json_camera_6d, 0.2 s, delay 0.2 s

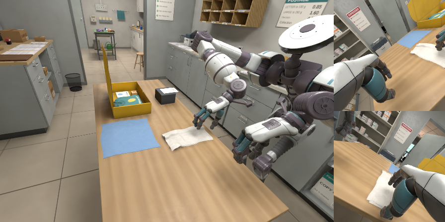R 202 78 818, -33 86 39, -86 -10 -50, 80, tips 22 7 154, 30 107 155, 6 109 155. L 280 157 555, -16 85 49, 97 4 25, 37, tips 21 -30 153, 30 -87 155, 6 -87 155. Base. Camera 525, 7 -85 -52
{"right": {"position": [0.202, 0.078, 0.818], "rotation": [0.389, 0.498, -0.775, -0.862, -0.100, -0.497], "gripper": 0.080, "thumb": [0.022, 0.007, 0.154], "index": [0.030, 0.107, 0.155], "middle": [0.006, 0.109, 0.155]}, "left": {"position": [0.280, 0.157, 0.555], "rotation": [-0.194, -0.517, 0.834, 0.968, 0.040, 0.249], "gripper": 0.037, "thumb": [0.021, -0.030, 0.153], "index": [0.030, -0.087, 0.155], "middle": [0.006, -0.087, 0.155]}, "base": [0.000, 0.000, 0.000]}

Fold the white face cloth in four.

{"right": {"position": [0.219, 0.083, 0.830], "rotation": [0.388, 0.498, -0.775, -0.855, -0.119, -0.505], "gripper": 0.070, "thumb": [0.022, 0.010, 0.154], "index": [0.030, 0.101, 0.155], "middle": [0.006, 0.102, 0.155]}, "left": {"position": [0.280, 0.158, 0.555], "rotation": [-0.194, -0.517, 0.834, 0.968, 0.040, 0.250], "gripper": 0.037, "thumb": [0.021, -0.030, 0.153], "index": [0.030, -0.087, 0.154], "middle": [0.006, -0.087, 0.154]}, "base": [0.000, 0.000, 0.000]}
